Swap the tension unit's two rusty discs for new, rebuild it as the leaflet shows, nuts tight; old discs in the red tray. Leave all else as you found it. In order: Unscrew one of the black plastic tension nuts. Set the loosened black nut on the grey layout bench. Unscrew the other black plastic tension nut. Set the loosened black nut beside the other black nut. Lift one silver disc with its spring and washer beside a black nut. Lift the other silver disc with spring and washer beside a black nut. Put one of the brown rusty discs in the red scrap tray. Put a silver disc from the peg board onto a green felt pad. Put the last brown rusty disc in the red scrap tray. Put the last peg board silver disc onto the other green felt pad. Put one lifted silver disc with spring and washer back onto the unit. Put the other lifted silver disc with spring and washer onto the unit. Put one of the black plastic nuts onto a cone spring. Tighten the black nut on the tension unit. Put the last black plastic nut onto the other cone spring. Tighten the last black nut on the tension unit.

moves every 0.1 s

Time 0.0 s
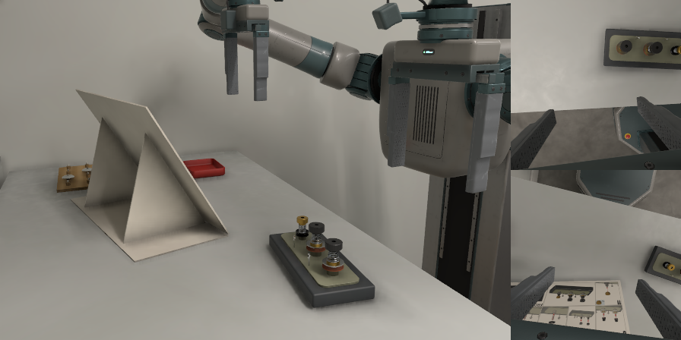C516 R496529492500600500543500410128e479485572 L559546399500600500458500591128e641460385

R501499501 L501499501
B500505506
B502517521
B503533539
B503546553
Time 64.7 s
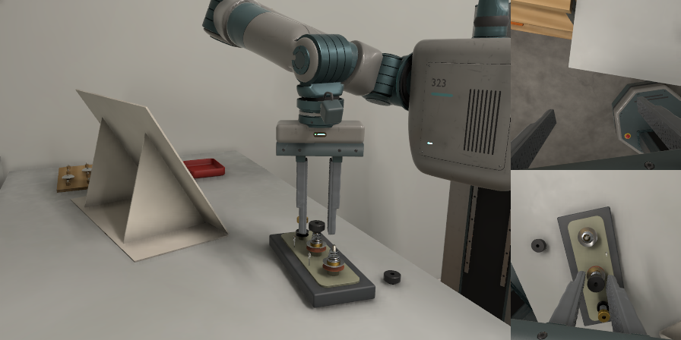C516 R525576424500600500402500520034e490488499 L602546365500600500439500579128e685459369

R500499501499577500500e510481498
R500499501499577500500
R500498502499577500500
R500498502500576500500
R500499502500576500500e515477495
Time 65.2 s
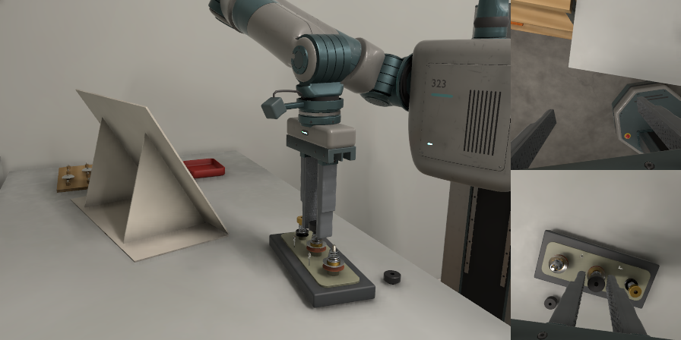C516 R525575424500600500470500595034e494480499 L602546365500600500439500579128e685460370

R500499501500576500500
R500499501500573500500
R500499501500553500500
R500499501500526500466
R500499501500488500500
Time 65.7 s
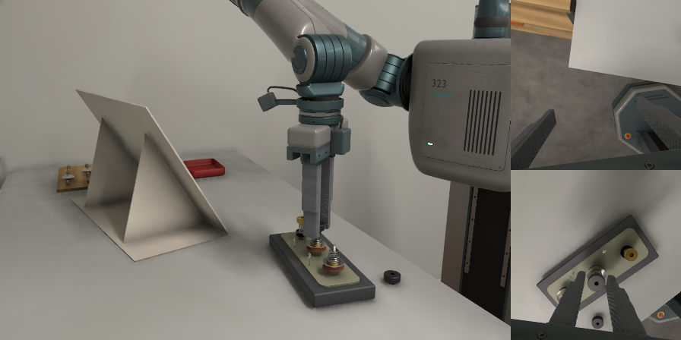C516 R525575424500600500553500585034e500472497 L602546365500600500439500579128e685460370

R500499502500457500500
R499499501500435500500
R499499501500427500500e484524503
R499499501500424500500
R499499500500423500500
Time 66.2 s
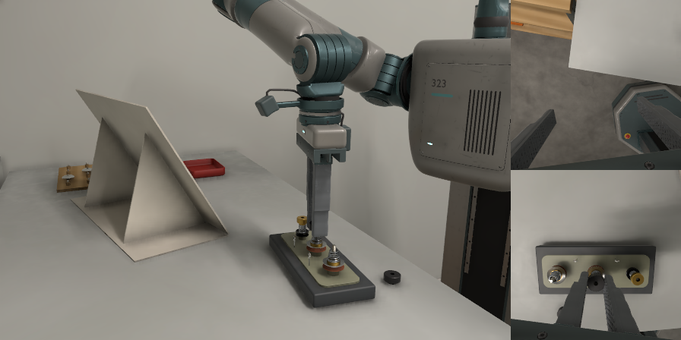C516 R525575424500600500479500598024e495479499 L602546365500600500439500579128e685459370

R500499500500423500500
R500499500500423500500e489523501
R500499500500423500500
R500499500500423500500
R500499500500423500500e492519501
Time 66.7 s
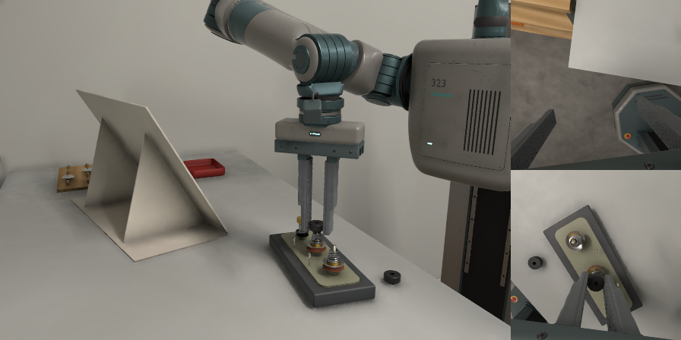C516 R525575424500600500404500530024e490488499 L602546365500600500439500579128e685459369

R500499500500423500500
R500499500499423500500
R500499500500423499500
R500499500500423499500e494518500
R500499500500423500500
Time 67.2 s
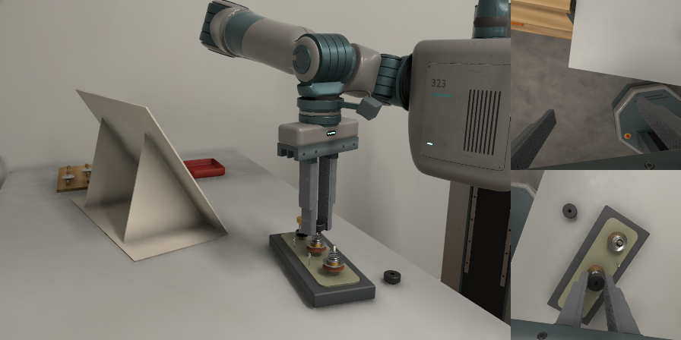C516 R524575424500600500428500431024e488495500 L602546365500600500439500579128e685459370

R500499500500423500500
R500499500500423500500
R500499500500423500500e497515498
R500499500500423500500
R500499500500423500500
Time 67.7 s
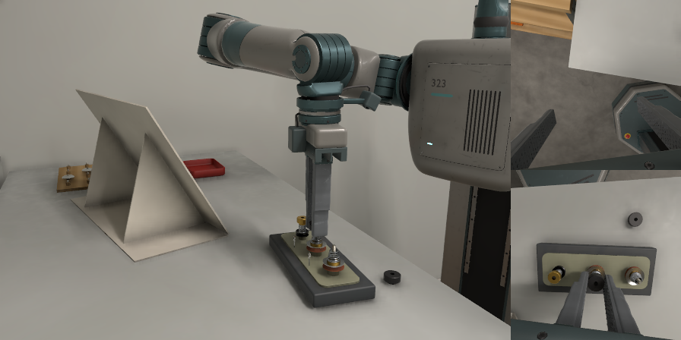C516 R524575424500600500525500403024e486501500 L602546365500600500439500579128e685460370

R500499500500423500500
R500499501500423500500e498512498
R500499501500424500500
R500499501500423500500
R500499501500427500500
